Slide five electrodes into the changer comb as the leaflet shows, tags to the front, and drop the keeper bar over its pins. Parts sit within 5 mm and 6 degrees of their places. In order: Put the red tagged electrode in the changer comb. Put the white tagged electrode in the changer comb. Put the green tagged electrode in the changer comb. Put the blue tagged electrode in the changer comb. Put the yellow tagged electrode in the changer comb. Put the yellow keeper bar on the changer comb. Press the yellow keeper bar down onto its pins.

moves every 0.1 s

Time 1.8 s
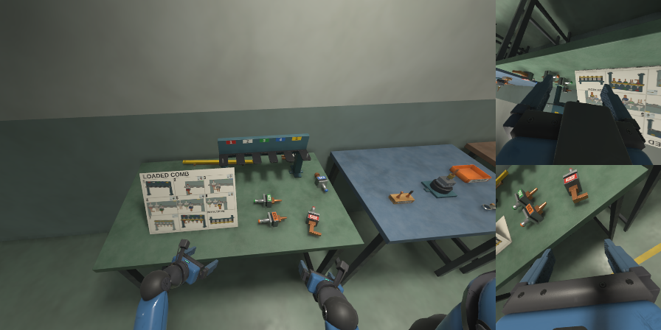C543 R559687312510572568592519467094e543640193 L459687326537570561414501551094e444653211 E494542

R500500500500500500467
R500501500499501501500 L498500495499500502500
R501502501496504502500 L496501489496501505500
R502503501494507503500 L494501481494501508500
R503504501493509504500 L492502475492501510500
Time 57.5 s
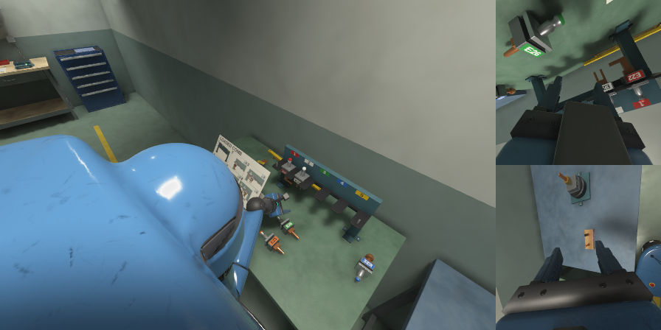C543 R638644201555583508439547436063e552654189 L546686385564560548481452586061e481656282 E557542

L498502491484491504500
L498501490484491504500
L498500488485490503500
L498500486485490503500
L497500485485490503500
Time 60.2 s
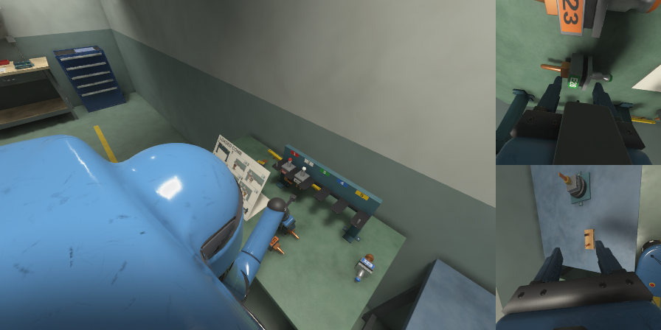C543 R638644201555583508439547436063e552654189 L549710373534591524442500582061e487655290 E557542

L504511503501500500460
L502505501501500500460
L500502500500500500460
L500500500500500500460
L500500500500500500490
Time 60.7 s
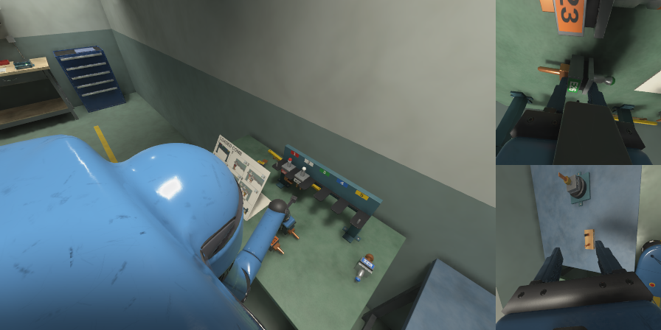C543 R638644201555583508439547437063e552654189 L550712374534591525442500582042e488655292 E557542

L500500500500500500490
L500500500500500500490
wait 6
L500493500
L500485500
L502477502505505497500
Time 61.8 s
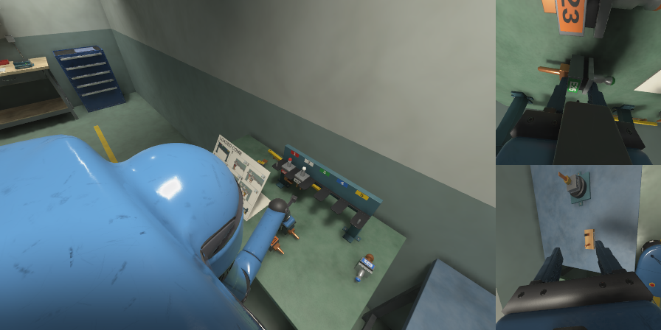C543 R638644201555583508439547436063e552654188 L550710373534591524442500582042e488655291 E557542

L503476502510511495500
L501481500511513495500
L502486501512512494500
L501492501513512495500
L501494501513512496500
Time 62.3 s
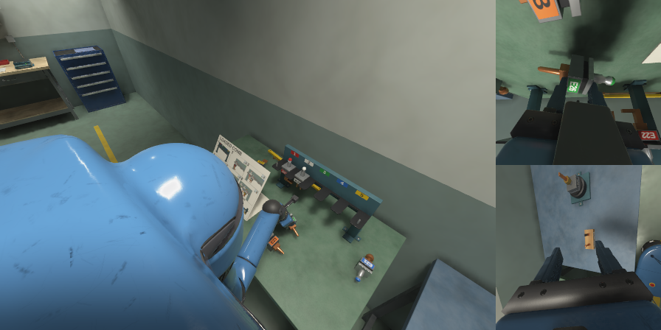C543 R638644201555583508439547436063e552654189 L551704375549581532462486591042e484656286 E557542

L501494501513511496500
L500492502514511496500
L499491501514511496500
L500490500515510496500
L500489500515510497500
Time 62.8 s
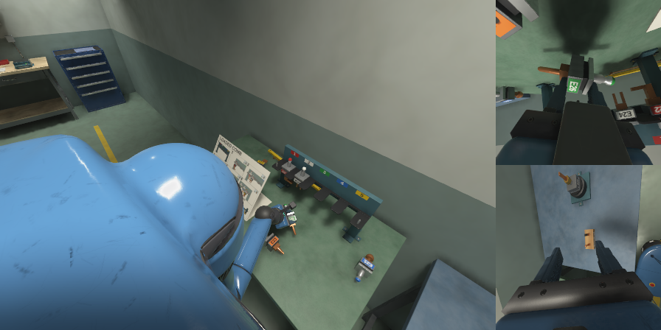C543 R638644201555583508439547436063e552654188 L552702376561569539478467592042e480656280 E557542

L501487501514511497500
L502485502515511496500
L502486501515510497500
L503485501515510497500
L504482502516510496500
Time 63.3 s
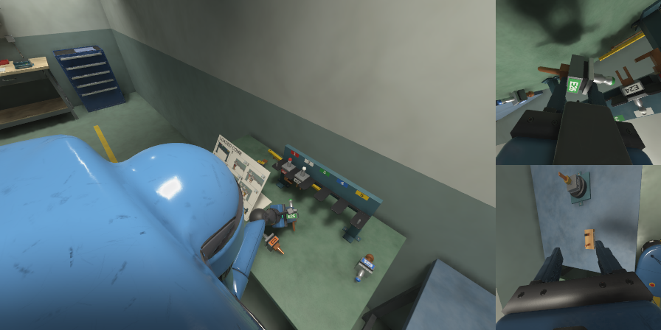C543 R638644201555583508439547436063e552654188 L553696377573554542494444583042e480656278 E557542

L503482502516509496500
L502483501516508497500
L502484501517508497500
L502484501517508497500
L502485501517508497500
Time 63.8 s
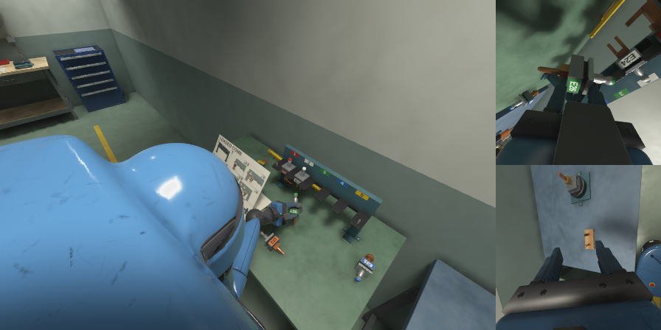C543 R638644201555583508439547436063e552654188 L556688378584535542503420560042e480656279 E557542

L502487500517508497500
L501488498516508497500
L501487497516509497500
L501487497517509497500
L502487496517508496500
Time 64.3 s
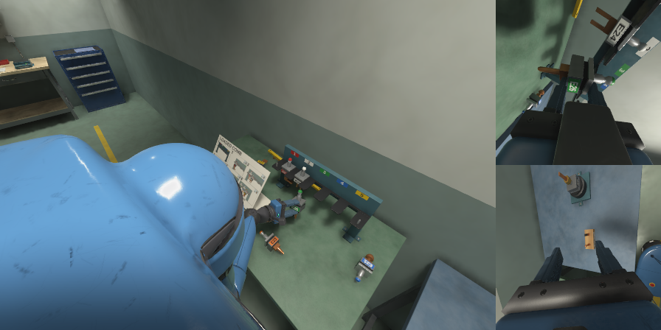C543 R638644201555583508439547436063e552654188 L557682378592519535507406533042e481656282 E557542

L502488496516508495500
L502486498516507495500
L503486501516506495500
L505487502514505496500
L507490504510504496500
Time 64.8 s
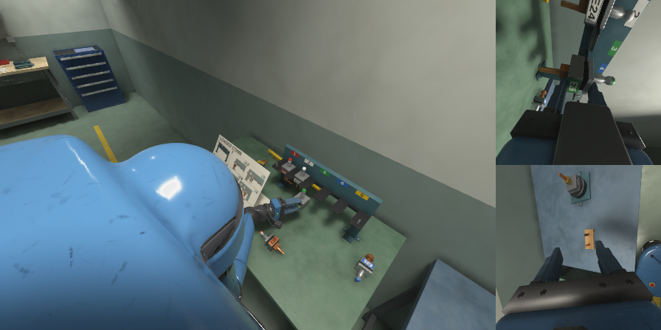C543 R638644201555583508439547436063e552654188 L559677378596503526502400505042e482655288 E557542

L508493505506502497500
L505495503
hold
hold
hold
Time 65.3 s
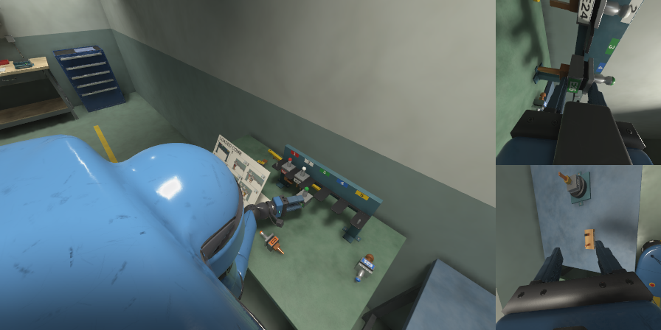C543 R638644201555583508439547436063e552654188 L561676380597501525501400500042e483655291 E557542

hold
hold
hold
L502496501501501498500
L504497503501501497500
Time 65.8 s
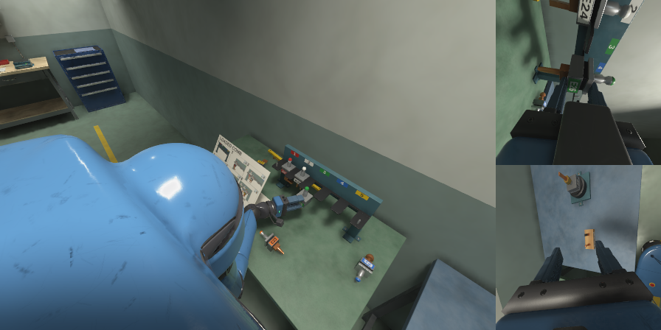C543 R638644201555583508439547436063e552654188 L562676381597500524500400500042e483655292 E557542

L506497504
L507497505
L510496507
L512496510
L515496512
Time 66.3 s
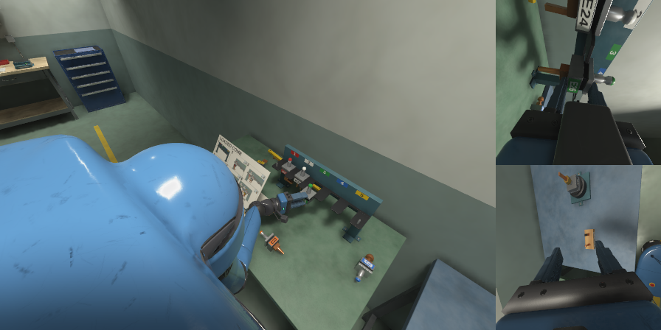C543 R638644201555583508439547436063e552654188 L568676386597500524500400501042e486654298 E557542

L517495514
L518496515
L518496515
L516496512
L513497510
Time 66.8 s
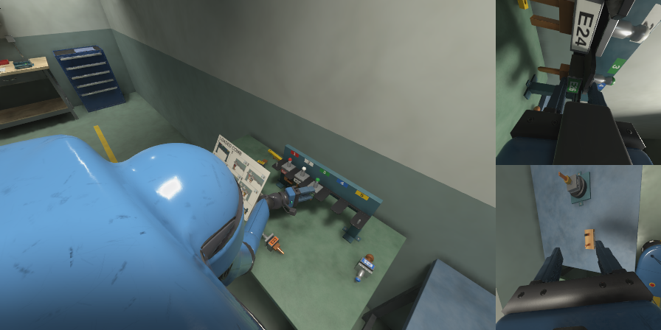C543 R638644201555583508439547436063e552654188 L578677394597500524500400501042e492650308 E557542

L509497506
L505496503
L501496501
hold
hold
hold
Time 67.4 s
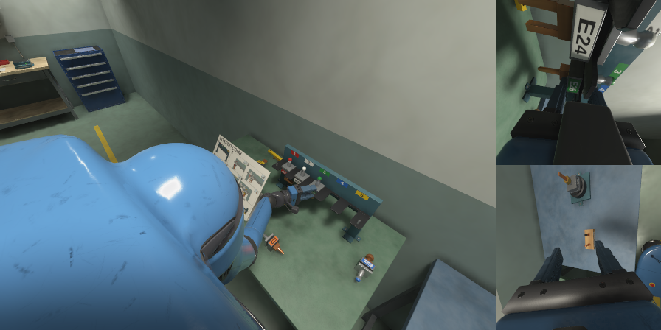C543 R638644201555583508439547436063e552654188 L580677396597500524500400501042e494648313 E557542

hold
hold
L500498499501500499519
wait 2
L500498499
hold
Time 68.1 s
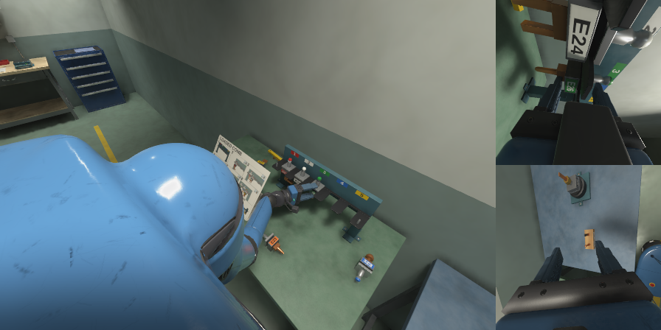C543 R638644201555583508439547436063e552654189 L580676396597499524499400499061e494648313 E557542

hold
hold
hold
hold
hold
